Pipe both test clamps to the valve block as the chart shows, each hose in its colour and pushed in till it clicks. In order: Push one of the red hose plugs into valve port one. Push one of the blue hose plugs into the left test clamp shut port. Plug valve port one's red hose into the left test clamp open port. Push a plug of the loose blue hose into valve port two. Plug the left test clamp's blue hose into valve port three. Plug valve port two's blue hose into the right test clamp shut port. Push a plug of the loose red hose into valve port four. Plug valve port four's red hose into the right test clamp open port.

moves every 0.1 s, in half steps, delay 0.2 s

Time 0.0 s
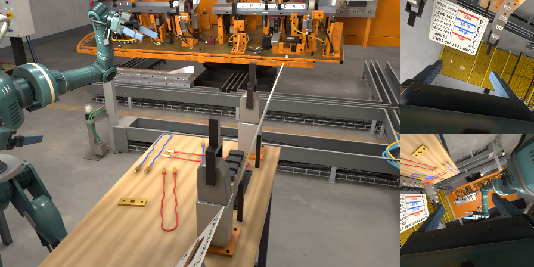C526 R381604465525537589407486532110e315637408 L454564579588535468529512595110e395609635

hold
B501501501
B502505503
B504510505
B506514507
B508518510
B510523512
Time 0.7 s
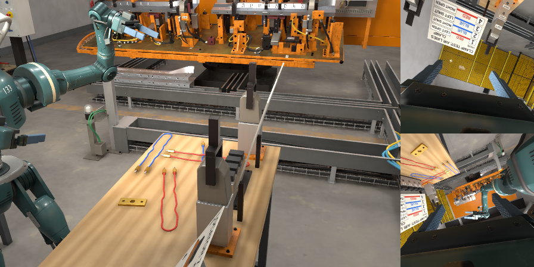C526 R383604467525537590406486532110e318637410 L455564582589535469528512595110e396609637

B512527514
B513530516
B514533518
B515535519
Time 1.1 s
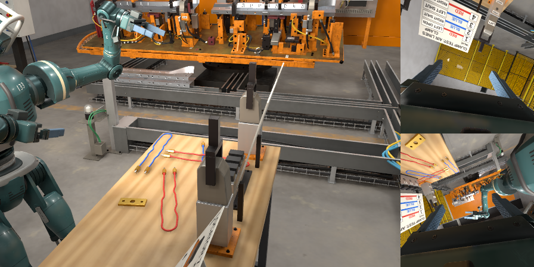C526 R393604476521537590405486528110e331637416 L462564593590535472525512596110e400609646

B515536520
B516537520
B516538521
B516538521
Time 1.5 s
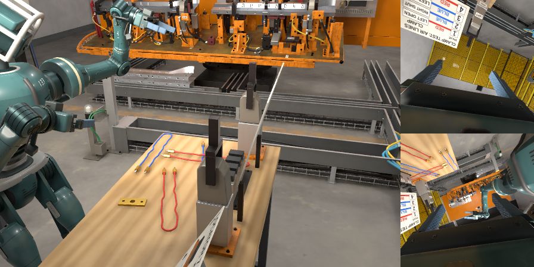C526 R410604490516537591404485523110e350637427 L471564611591535477520512597110e407609661

B516537520
B515536519
B514534518
B513531517
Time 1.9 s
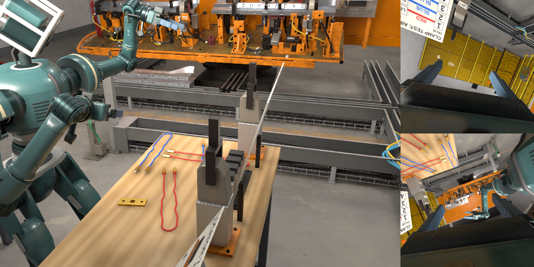C526 R426604507510537592403486517110e371637440 L480564631592535483514512598110e413609677

B512528515
B511525513
B509521511
B507516509
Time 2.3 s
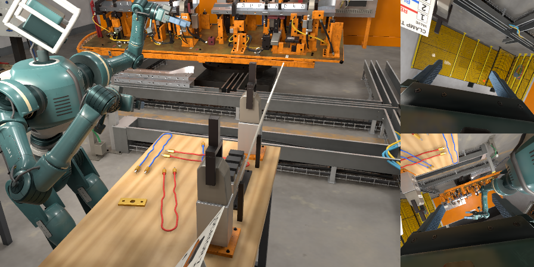C526 R439604522506537593402485512110e387637452 L487564649593535488509512599110e417609691

B505512507
B503507504
hold
hold
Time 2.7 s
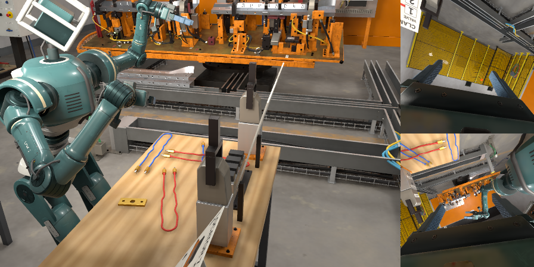C526 R446604530503537593401486509110e396637459 L490564659593535490506512599110e419609698

R498502494498500498460 L498498498500500500460
R498510480492498490460 L500500500500500500460
R497520460484498478460 L502502502500500500460
R495534442477496468460 L500500500500500500460
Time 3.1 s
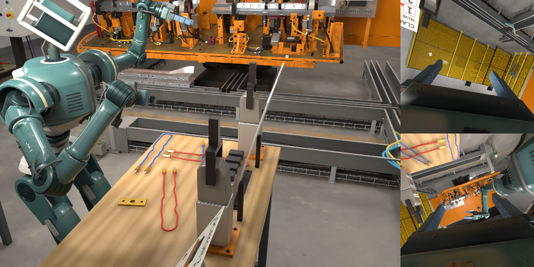C526 R446605530503538593401486509106e397637460 L490564659593535490506512599109e419609699

R493544430469494459460 L498498498500500500460
R493550422461490453460 L500500500500500500460
R493554418455486451462 L500500500500500500460
R493558418453482453500e445484469 L500500500500500500468
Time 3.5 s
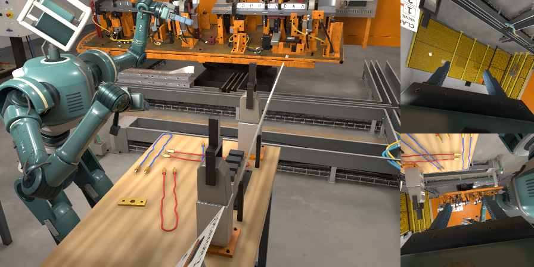C526 R446611519511551585401510506070e390636455 L490564659593535490506512599073e419609699

R493558420451480457500e437476467
R493558422449476459500e438480473
R493556422447474461500e442490481
R493556422445472465500
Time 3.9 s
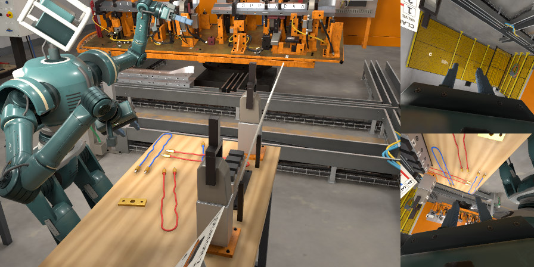C526 R444625499524574563413545481032e375632447 L490564659593535490506512599032e419609699

R493554424443472469500
R493554426442470473500
R493554426442468477500
R493552426440466483500
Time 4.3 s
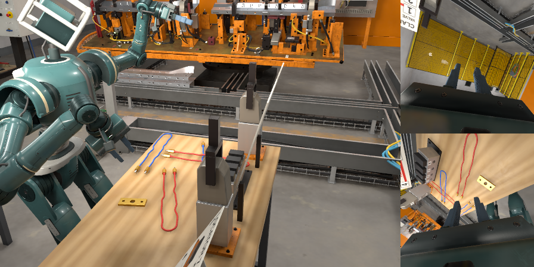C526 R443635485534586539431550449032e366631445 L490564659593535490506512599032e419609699

R493548428438468487500
R495542438442470491500
R495536448450474495500
R497524462462480497500
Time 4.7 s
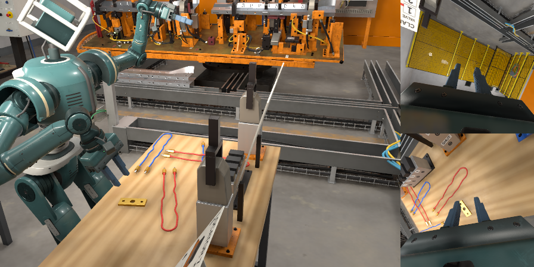C526 R441647469540591508454528416032e354627443 L490564659593535490506512599032e419609699

R496516476474486500500
R498510486486494500500
R498508492494498500500
hold
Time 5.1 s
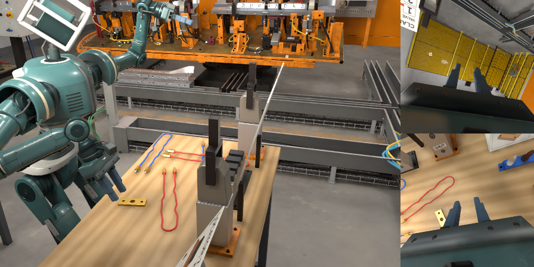C526 R441653460543589487470501405032e349624443 L490564659593535490506512599032e419609699

hold
R500500500
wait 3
L504506500500500502500
L508514498498502504500
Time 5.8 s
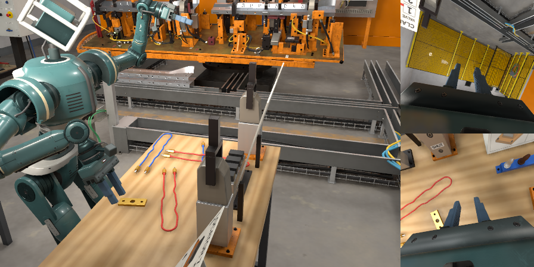C526 R440653459543589486470500405032e348623443 L490564659593535490506512599032e419609699

L512524494494502508500
L516534490494504512500
L520544488492506516500e512518494
L524554484490506520500e518520490
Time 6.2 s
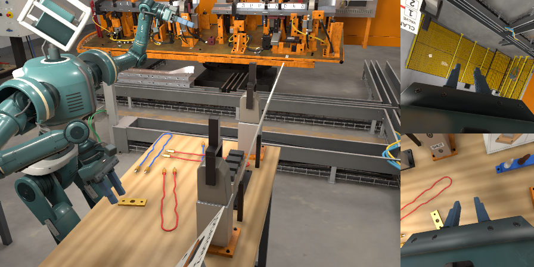C526 R440653459543589486470500405032e348623443 L493569658591540488507516599032e420610699

L526562478490508522500e520522488
L527572470490510524500e518524488
L527578462488510528500e524526484
L527582454487512530500e526526482
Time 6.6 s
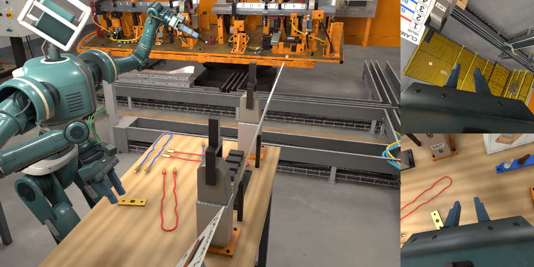C526 R440653459543589486470500405032e348623443 L497580654584550480509523597032e423614697

L525588444487514532500e530526479
L519592436487516534500e530526477
L513594428489518536500e532528473
L507596420491518538500e537524469
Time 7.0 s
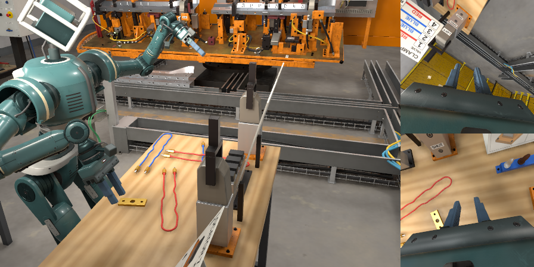C526 R440653459543589486470500405032e348624443 L503601642565567465511536592032e430621692

L502594412493518538500e539522467
L492592406495520538500e541518463
L484588402497522538500e541514461
L476586402501522536500e541512457
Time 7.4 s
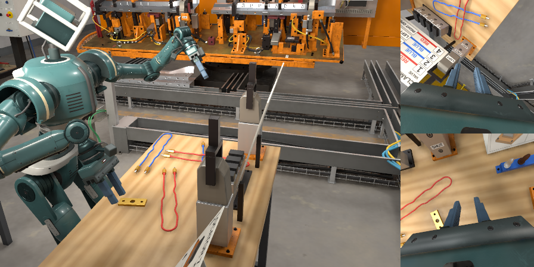C526 R440653459543589486470500405032e348624443 L504622624538580454512545589032e438626685

L468582403503522536500e541510455
L462578407507522536500e541506453
L456574413511522534500e541500451
L451568421513522530500e537496453
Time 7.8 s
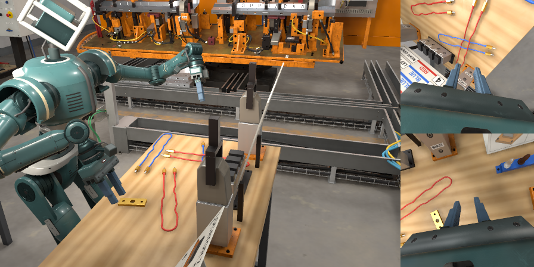C526 R440653459543589486470500405032e348623443 L498638605511587452514546588032e445628678

L449564431517520528500e535494451
L449560441520518526500e533492451
L451556449522518522500e531486453
L455552461524516518500e529482455
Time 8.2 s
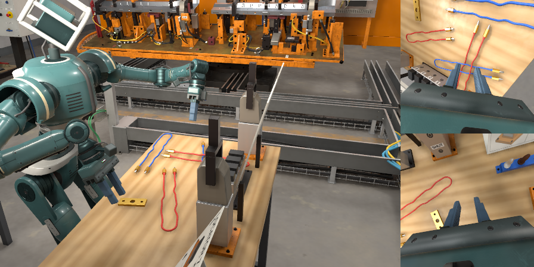C526 R440653459543589486470500405032e348623443 L487654587481592465518538591032e455627664

L457546471524514516500e525482456
L460542479524512514500e521482460
L468538487524510512500e519480462
L472534494524508510500e517480464
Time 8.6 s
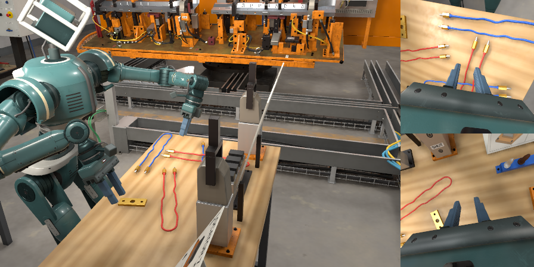C526 R440653459543589486470500405032e348623443 L477664581466593485524525594032e461623654

L478528498522506506500e515478468
L482524502520506504500e513480470
L486520504518506504500e508486476
L488516504516504502500e506488480
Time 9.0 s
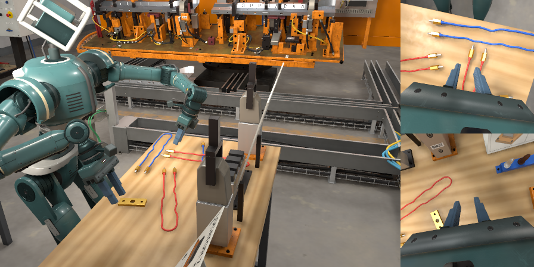C526 R440653459543589486470500405032e348623443 L473670580460592500528512595032e464620649

L494512506512502502500e506488482
L496508504510502502500e504490486
L498504504e502494494
L498502502504500500500
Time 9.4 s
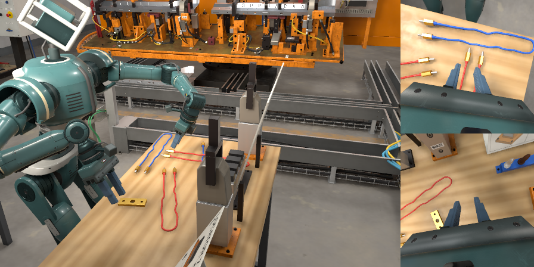C526 R440653459543589486470500405032e348623443 L471674581458590511530502595032e465617644

hold
hold
L490514502
L478528504
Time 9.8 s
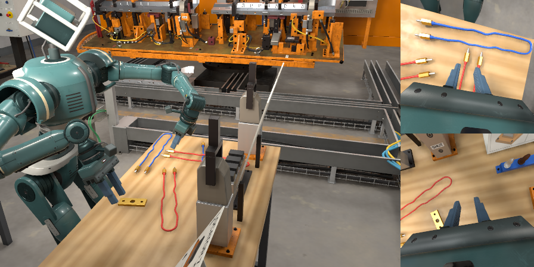C526 R440653459543589486470500405032e348623443 L470674581458590514530500595032e466616643

L472538508498502500500
L472542508498502498500
L476540508
L482532506
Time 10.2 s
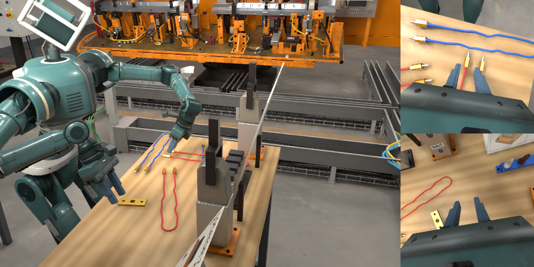C526 R440653459543589486470500405032e348623443 L465681582458590513531500595032e465619645

L490522504
L494514502
hold
L500502500
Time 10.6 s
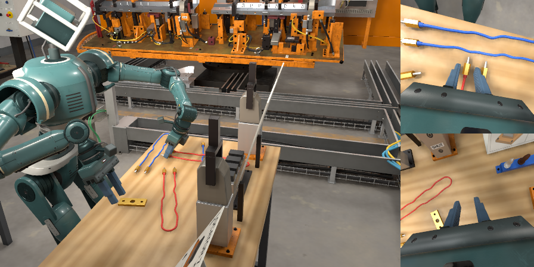C526 R440653459543589486470500405032e348623443 L462687583459590513531500595032e464622646

hold
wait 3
L500504500
L500510500
L500512500502500502500
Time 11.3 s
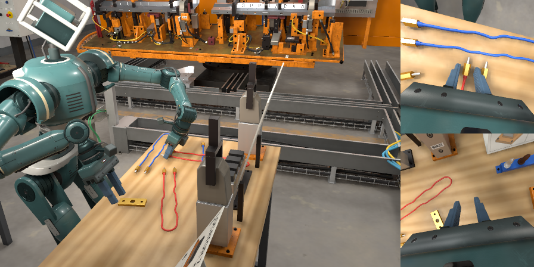C526 R440653459543589486470500405032e348623443 L462687583459590513531500595032e464622646

L500500500500500500500
hold
hold
hold
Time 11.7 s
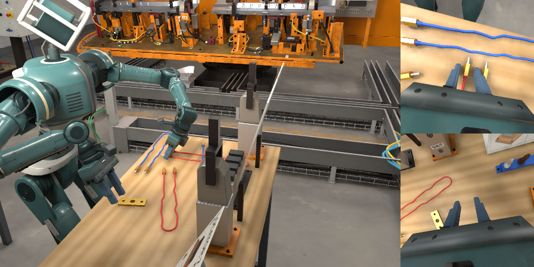C526 R440653459543589486470500405032e348623443 L462687583458590514531500595032e464622646

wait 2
L502500502502500502500
L502500502502500502468
L500500500500500500500
hold
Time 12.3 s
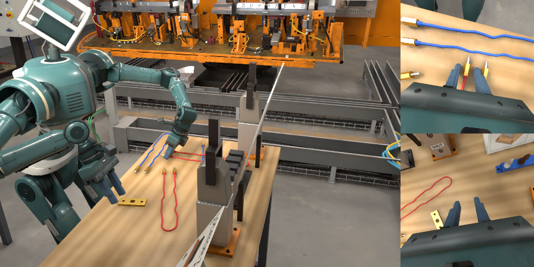C526 R440653459543589486470500405032e348623443 L462687583458590514531500595032e464622646

hold
hold
hold
hold
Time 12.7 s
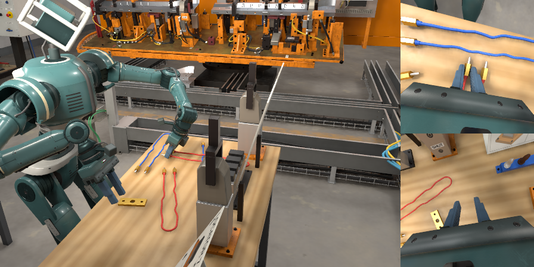C526 R440653459543589486470500405032e348623443 L462687583458590514531500595015e464622646

hold
L500484498
L502468496500502500500
L508456494500518500500
L512454492500536500500
L518456488500554500500
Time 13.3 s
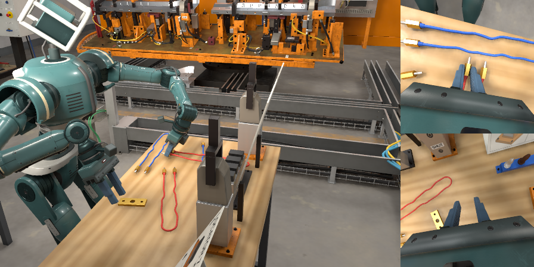C526 R440653459543589486470500405032e348623443 L463683583459590515533500594015e465620645

L522462486500568500500e513464448
L524470484500574500500e513442440
L528478485502574500500e509438440
L530482483500574498500e505450446
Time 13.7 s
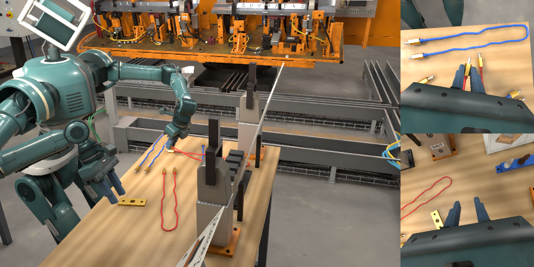C526 R440653459543589486470500405032e348623443 L466675581466590528564500577015e467615637

Re500498500 L530484481500574498500e501456454
L532488479500574500500e499470460
L532492477500574500500e496480472
L532492477500574500500
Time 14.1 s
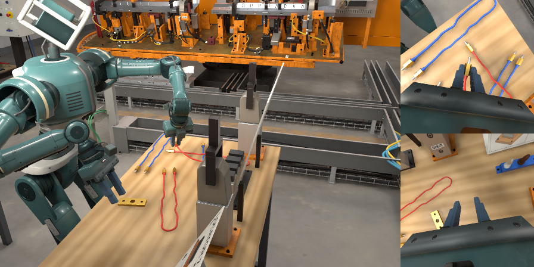C526 R440653459543589486470500405032e348623443 L473671577489590543597500524015e468602624

L532496477500574500500
L534496473500574500500
L535498471500576500500
L537500471500576500500
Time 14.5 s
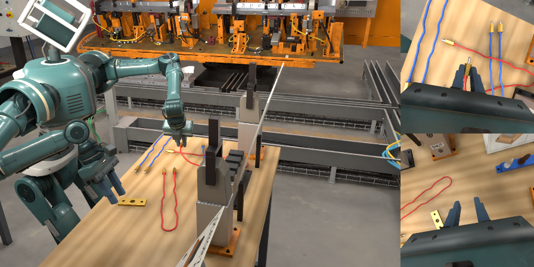C526 R440653459543589486470500405032e349624442 L480669571513590542595500470015e467599620

L537502471500574500500
L537504469500574500500
L537504467500574500500
L537506465500574500500
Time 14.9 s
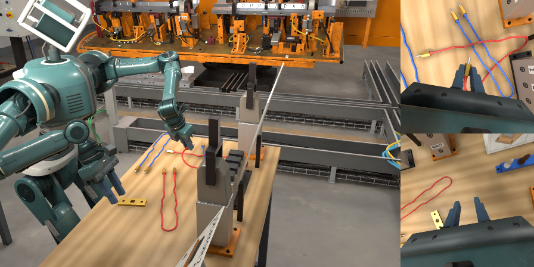C526 R440653459543589486470500405032e349624442 L487670566532590531570500428015e467598620

L539508465500574500500
L541512465500574500500
L543516465500572500500
L543518467500564500500
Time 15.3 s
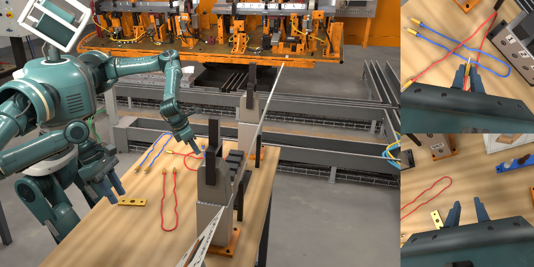C526 R440653459543589486470500405032e349624442 L496671557544590507515500401015e468598625

L543520469500552500500
L540520477500530500500
L534518483
L522512488500502500500
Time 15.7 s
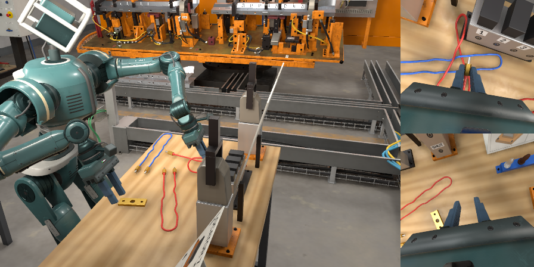C526 R440653459543589486470500405032e349624442 L504675551543590489475500403015e468601627

L512506494
hold
hold
hold
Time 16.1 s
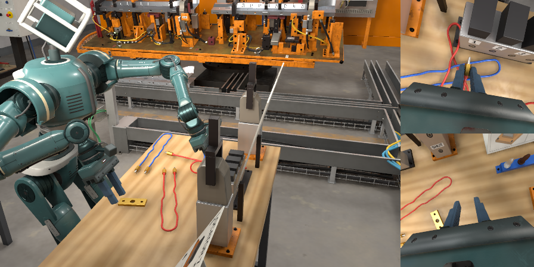C526 R440653459543589486470500405032e349624442 L510677548542590487470500405015e468604624

hold
L504500500
L508502498
L510502496
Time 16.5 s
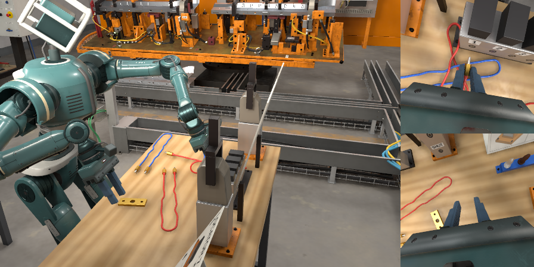C526 R440653459543589486470500405032e349624442 L510678548542590487470500404015e468604624

L510502496498500498500
L510502496
L512502496
L512502496
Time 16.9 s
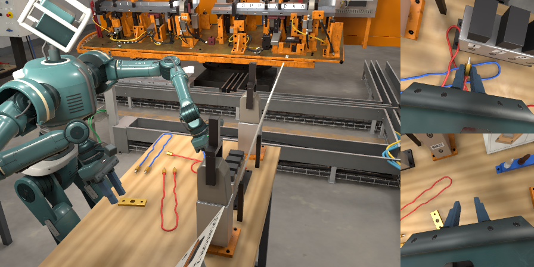C526 R440653459543589486470500405032e349624442 L512678548543590487470500404015e468604623

L510500496
L512500496500500498500
L512500496
L512500496
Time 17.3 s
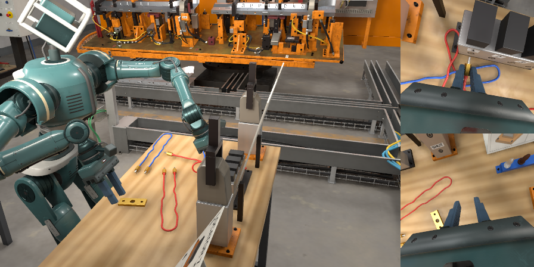C526 R440653459543589486470500405032e349624442 L514678547543590487471500404015e468605622

L510500496
L510500496
L512500496
L514498496
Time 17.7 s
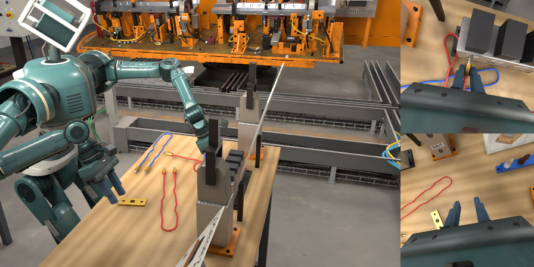C526 R440653459543589486470500405032e349624442 L517678546543589487470500405015e468606620

L514498496
L516500496
L516498496
L518500496
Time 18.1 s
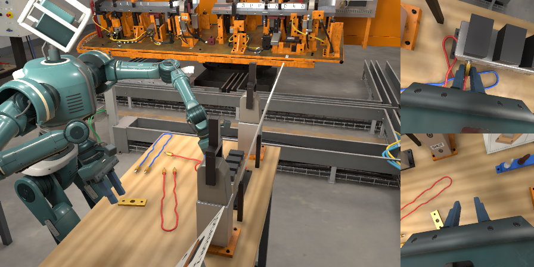C526 R440653459543589486470500405032e349624442 L518678545542590487470500404015e468607618

L522500494
L522500494
L502502500500500500500
L502500500498500498500
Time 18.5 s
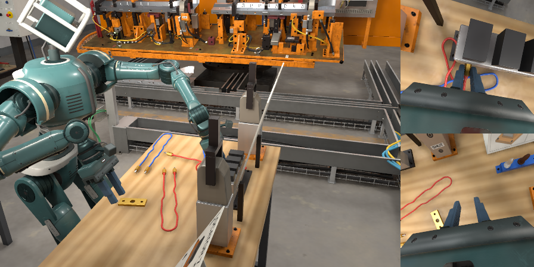C526 R440653459543589486470500405032e349624442 L520678545542590487471500404015e467607617

hold
L502500500
hold
hold
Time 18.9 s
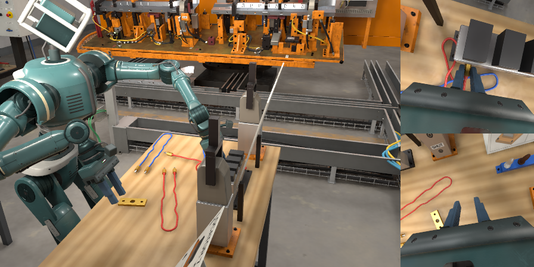C526 R440653459543589486470500405032e349624442 L520678545542590487470500404015e468607618

L500498502500500496500
L496498502
hold
L496498502500500500500
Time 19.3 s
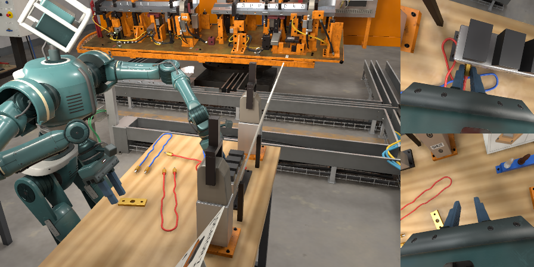C526 R441653459543589486470500405032e349624442 L520678545543589487470500404015e468607618

hold
hold
L500500500
hold
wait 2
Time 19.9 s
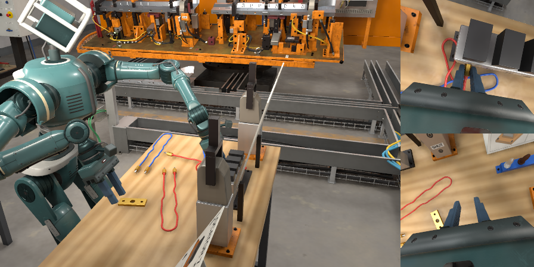C526 R440653459543589486470500405032e349624442 L520678545543589487470500404015e468607618

L498500502500500500517
L496500502
L496498502
hold
hold
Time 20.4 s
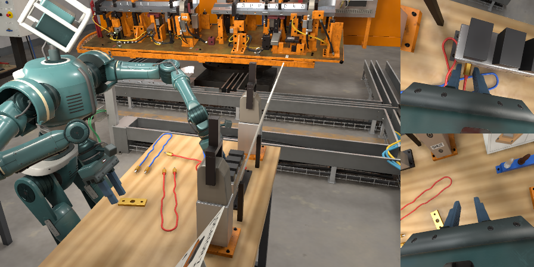C526 R440653459543589486470500405032e349624442 L519678545543589487470500404031e468607618

hold
L496492504
L486472512500498500500
L480456526500486500500
L479452542500464500500
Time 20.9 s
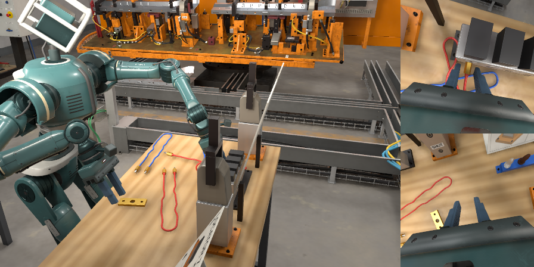C526 R440653459543589486470500405032e349624442 L519677546543589487471500404032e468606619

L481460556500444500500
L485470566500432500500
L487480570500426500500
L489488572500424500500
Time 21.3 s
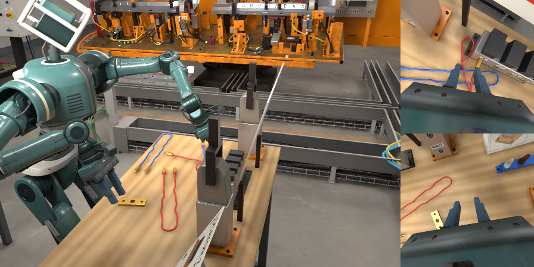C526 R440653459543589486470500405032e349624442 L514667556546589500500500400032e468599624

L491494570500422500500
L493500570500422500500
L491504568500424500500
L491506568500424500500
